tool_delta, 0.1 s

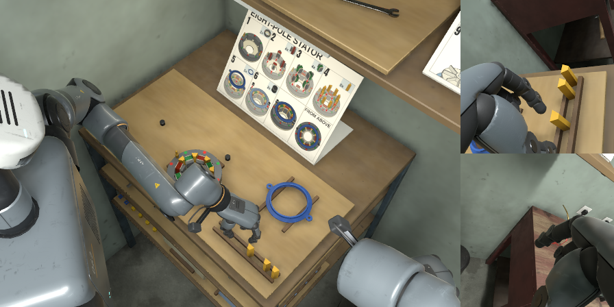R 252 705 240, 0 100 0, 95 0 31, 71, tips 17 -13 122, 29 105 124, 6 44 75, -13 40 67. L 22 1094 522, -2 100 -2, -100 -1 9, 21, tips 17 -20 124, 26 -72 125, 6 -44 75, -13 -41 66. Base. Camera 1200, 0 82 57, 100 1 0

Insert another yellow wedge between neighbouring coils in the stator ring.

R499500500t500500500i500500500m500500500r500500500 L532472503501499459499t500501500i500500500m500500500r500500499 B500500500
